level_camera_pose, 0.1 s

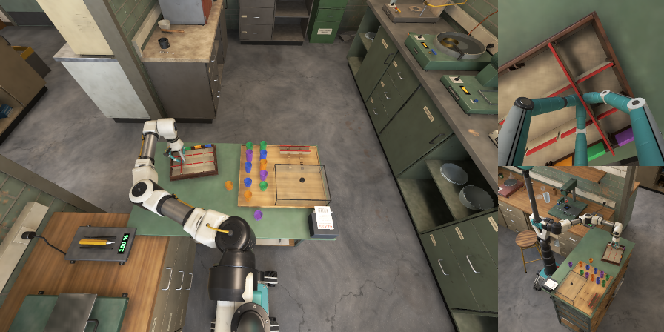R -398 1001 653, -5 100 -1, -65 -2 76, 0, tips 0 -4 199, 7 5 199, -4 3 199. Base. Head -88 58. Camera 1050, 0 85 52, 100 0 0
R400750413495600499435498576000t500500500i500500500m500500500 B500500500 E500500

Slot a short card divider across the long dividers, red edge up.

R400752413495600499435498576016t500514494i480487491m518489491
